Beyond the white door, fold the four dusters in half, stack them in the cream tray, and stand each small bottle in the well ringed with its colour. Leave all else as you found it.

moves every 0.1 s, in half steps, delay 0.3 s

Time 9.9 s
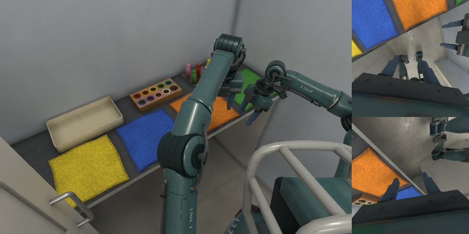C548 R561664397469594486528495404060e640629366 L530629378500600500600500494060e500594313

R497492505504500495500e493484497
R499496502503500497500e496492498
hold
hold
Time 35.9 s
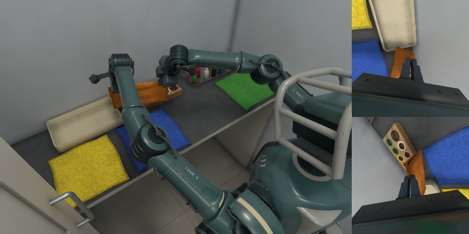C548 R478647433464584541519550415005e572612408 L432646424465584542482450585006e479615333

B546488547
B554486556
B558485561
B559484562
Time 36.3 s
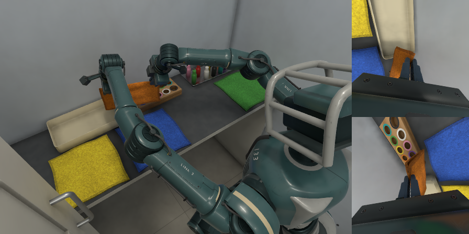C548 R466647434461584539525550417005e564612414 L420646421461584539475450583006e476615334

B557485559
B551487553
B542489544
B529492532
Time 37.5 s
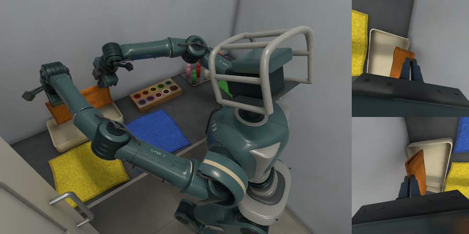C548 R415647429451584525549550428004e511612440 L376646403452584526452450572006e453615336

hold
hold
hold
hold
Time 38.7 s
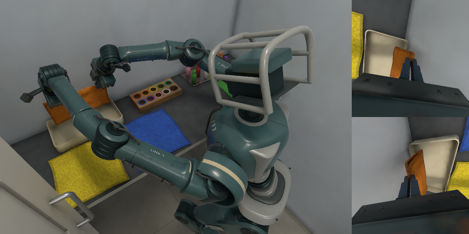C548 R412648430450582527548552429004e510614438 L373647403450582528452448571006e453617337

R485526517505500504500 L487528514506500505500
R489530515505500503500 L491530511
R491532511 L491530511504500502500
R493530510504500502500 L492530512504500502500
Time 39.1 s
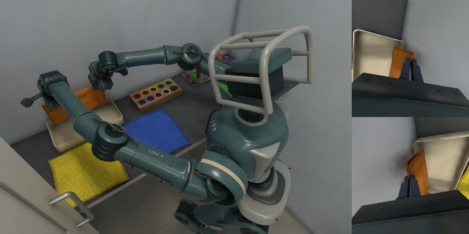C548 R407653433447579532545558432004e508618436 L368652406447579532455442568006e451620338

R494528508504500502500 L494528508504500502500
R497522507504500502500 L497524507
R496516505 L497518503
R498512504 L498512504502500501500
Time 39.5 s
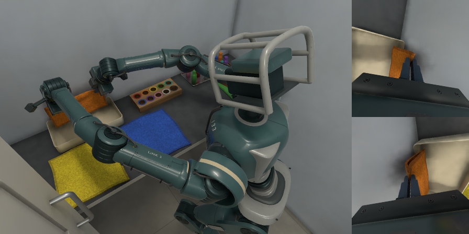C548 R405660436446577534545560434004e507621437 L366659409446577534455440566006e450624339

hold
R500502500
hold
hold
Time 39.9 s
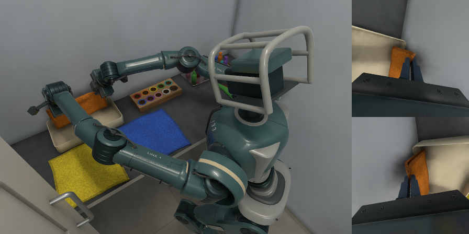C548 R404663437445576535544561435004e506623438 L365662409446576535456439565006e450626338

hold
hold
hold
R501498498
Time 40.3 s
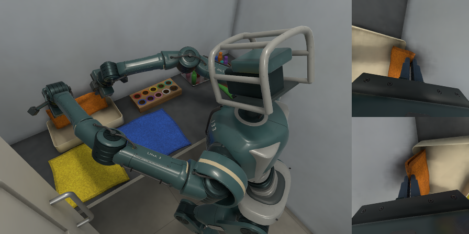C548 R404664437446576535544561435004e506623438 L365662409446576535456438565006e449626338

hold
hold
hold
hold
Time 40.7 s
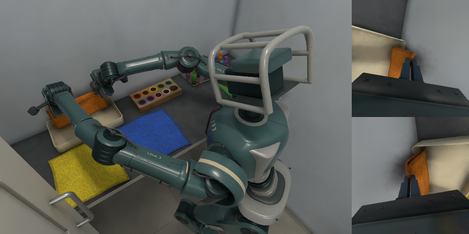C548 R404663436446576535544561435004e506623438 L365662409446576535456438565006e449626338

R503506499 L501506498498500499500
R503512497498500499500 L502512496496500498500
R505516494496500498500 L504518491495500497500
R508520488495500497500 L508520488495500497500
R509520484495500497500 L509518484495498497500
R509518484493500497500 L511516481493500497500
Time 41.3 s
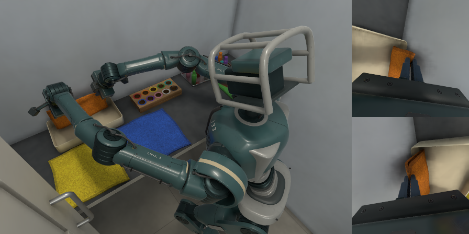C548 R405665436446577534545560434004e506623439 L366664409446577534455440566006e449626338

R512516484494500495500 L512518479494500495500
R513516482494500495500 L513518482494500495500
R513516482494500495500 L512518484492500494500
R512518484492500494500 L512518484492500494500
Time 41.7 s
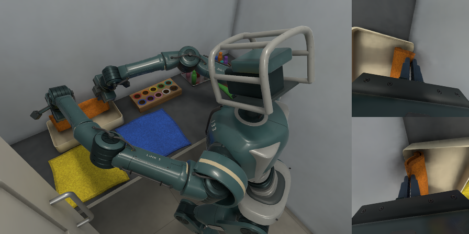C548 R406669433447579531546557432004e506623440 L368667406448580530454444569006e449626335

R510520483492500494500 L512520484492500494500
R510520483492500494500 L510518483492500494500
R509516486493500497500 L509516486494500495500
R506512492495500497500 L506512492495500497500
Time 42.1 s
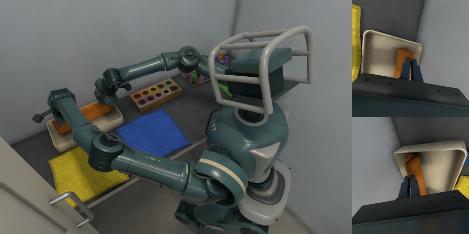C548 R409673429451583526548551428004e506624441 L371672402451584525452450572006e449626333

L503506495
L501502498
hold
hold
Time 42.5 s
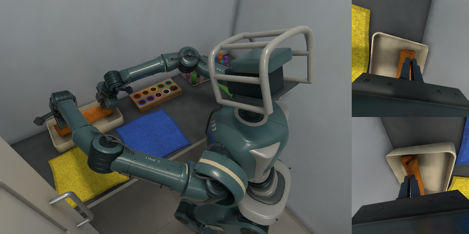C548 R411676426453586522549546426004e506625442 L372675399454586521450455574006e448626332

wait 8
R501502498498500499500 L501502498
R504506495496500498500 L504504495497500497500
R506508492495500496500 L505508494495500496500
R506508492495500496500 L505510494495500496500
R506508492495500496500 L504510491
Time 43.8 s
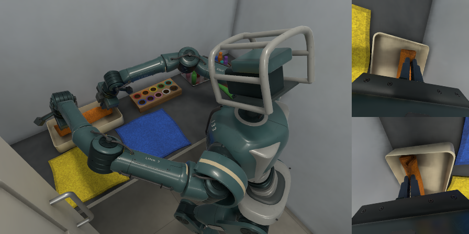C548 R411676426453586522549546426004e506625442 L372675399454586521450455574006e448626332

R506508492494500495500 L506508492495500497500
R506508492493500497500 L506506492495500497500
R505510494495500497500 L505508494495500496500
R505510494495500496500 L504510491495500496500
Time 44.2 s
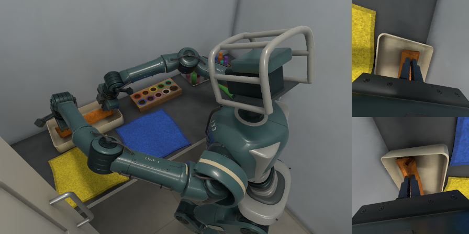C548 R412678424456588519551542425004e506626442 L373677397456588519449458575006e448626331

R506510492495500496500 L505510494495500496500
R506510492495500496500 L505510494495500497500
R505508494494500495500 L505508494495500497500
R503508493493498497500 L506508492495500496500
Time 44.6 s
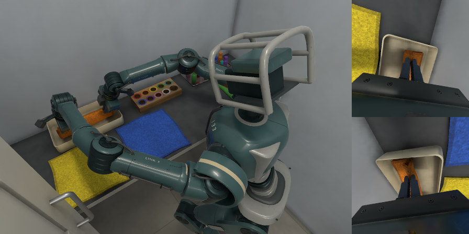C548 R414680423459590515552537423004e506627442 L375679395459590515448463577006e448626332

R503510493495498497500 L506510492495500496500
R505510494495500496500 L503510493495500497500
R506510492495500496500 L503510493495500497500
R506510492495500497500 L505508494495500496500
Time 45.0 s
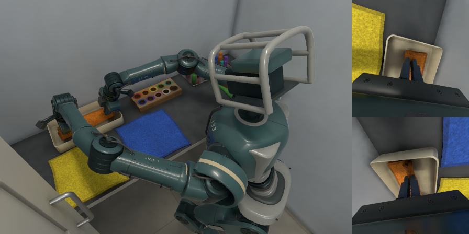C548 R414682421461591512553533422004e506628443 L376681394461591512447467578006e448627332

R505510494495500497500 L505510494495500496500
R505508494495500496500 L505510494495500497500
R503510493495500496500 L505510494495498497500
R503510493495500497500 L505510494495500496500
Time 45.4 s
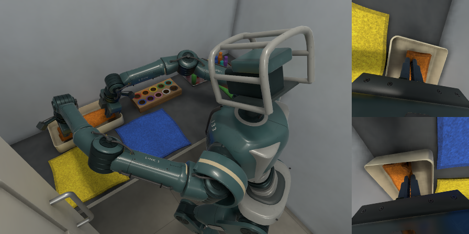C548 R416684419463593508554528421004e505629443 L377683392464593509446472579006e448627333

R505510494495500497500 L503510493495500496500
R505510494495500496500 L505510494495500497500
R505510494494500495500 L504510495495500497500
R502506496
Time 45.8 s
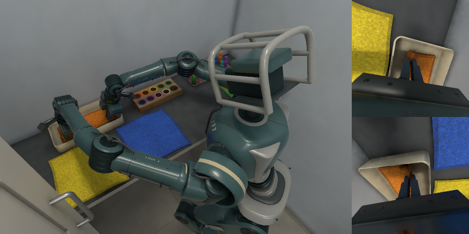C548 R417686418465594505555525420004e505631444 L378685391466594505446475580006e448628333

hold
hold
hold
hold
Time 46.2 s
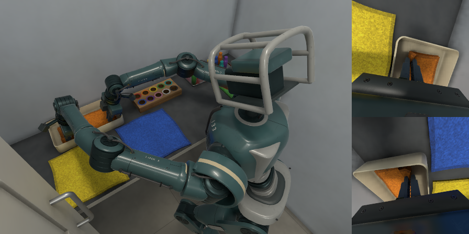C548 R417688417467595502555520419004e505632444 L379687390467594502445479581006e448629334

R502504496498500499500 L502504496496500498500
R504506495495500497500 L503508493495500496500
R504508495494500495500 L503510493494500495500
R504510495495500496500 L503510495493500497500
L502506496
hold
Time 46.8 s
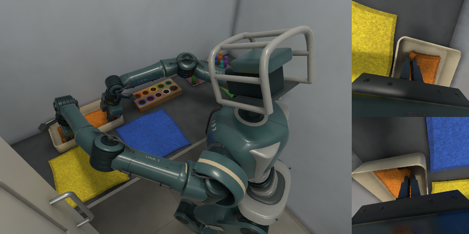C548 R418688416468595500555519419004e505633444 L379687389469595501445481581006e448629335

hold
hold
R500502500498500499511 L500502500500500500510
hold
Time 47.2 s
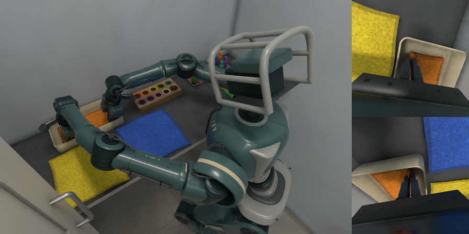C548 R418689416470595499555516418005e505633444 L379688389470595498445485582006e448630336

hold
hold
hold
hold
R499490497502500501500 L500490500502500501500
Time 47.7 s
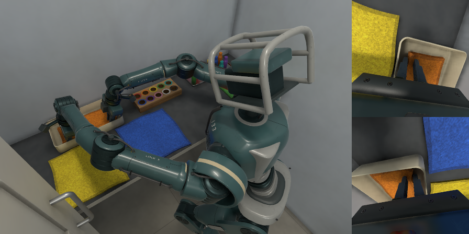C548 R418690416470595498555516418016e505634444 L379688388470595498445485582016e448630336

R499480497504500502500 L500480500
R501468498504502502500 L500468500504500502500
R500462500504502502506 L500462500505500503505
R500456500504500502500 L500458500505500503500
R500456500504500502515 L499456502504500502512
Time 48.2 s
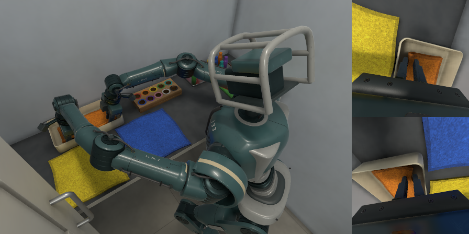C548 R418688415469595499555517418016e505633444 L379686388470595498445484582016e448629335

R502458505505500503500 L500456504504500502500
R503460508505500503510 L503458508505500503511
R502458510503500503500 L502458510
R504460511503500503505 L504460511503500503505
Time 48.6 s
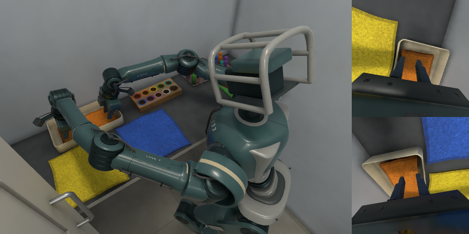C548 R418678416468595502554520419031e505628442 L379676389468595502445480581031e449625333

R504466511 L504468511
R502476505502500501500 L502476505
R501488503 L501490503502500501500
hold
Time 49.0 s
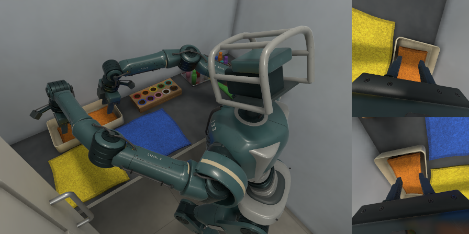C548 R419669418466594505554524419044e507623443 L380668391466594505446476581044e450621334

L498500499500500500500
hold
hold
B499500501
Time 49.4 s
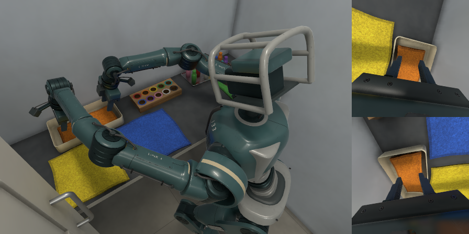C548 R419666418465594505554525419044e508622443 L380665391465594506446475580044e451620334

B497497511
B493492528
B490487545
B487484555
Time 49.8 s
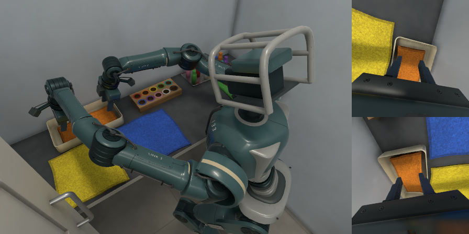C548 R419667418466594505554524420044e508622443 L380666391466594505445476580044e451620334

B487484556
B488486549
B492490535
B496496517
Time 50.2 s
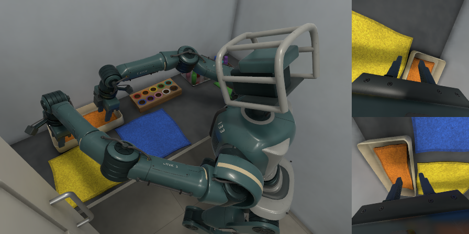C548 R420667401465594501565524428044e505622438 L385666368465594500435476572044e461620324

hold
hold
hold
hold
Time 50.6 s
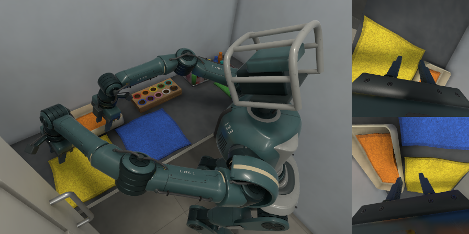C548 R422666390465594498571525434044e502622434 L390665355465594497429475566044e472620315

hold
R503504495498502499500 L500504496498502499500
R504510486496504498503 L499510493496504498503
R506516477495504496500 L497516488495504497500
R510522469494506495500 L497522483494506495500
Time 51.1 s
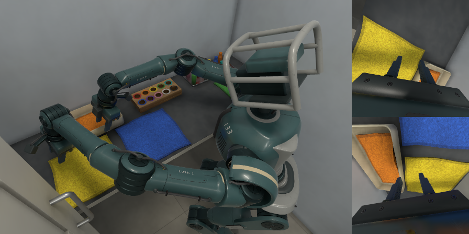C548 R422667390465594498571524433044e502622434 L390666355465594497429476566044e471620315

R510528463491510496500 L497528479490510493500
R513532458488512492505 L498532475488512492505
R514534456486512491500 L496532474488514492500
R513534458488514492503 L496532476488514492503
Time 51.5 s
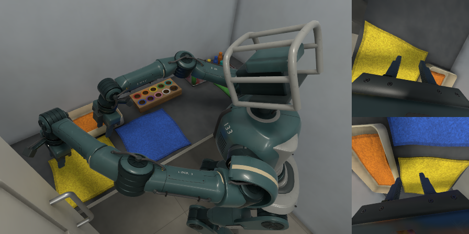C548 R423670385468595495568520430047e502623432 L389669352468595495431481570047e471622315

R511534461488514492500 L498530479486514491500
R510530469486514491500 L499532482486512491500
R506534478487510494500 L498534486489510495500
R503538484493506497500 L499538488493508497500
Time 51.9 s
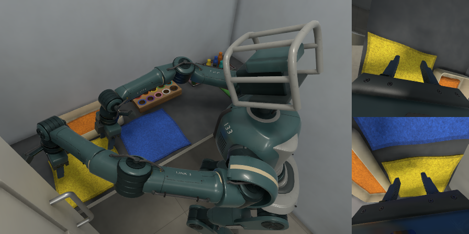C548 R426678375473596489562509422055e500627428 L388676347473596489438491578055e469626316

R501538487496504498500 L498538490496504498500
R501536489498502499503 L499536493498502499503
R501530494 L500530496
R499520497 L501520498
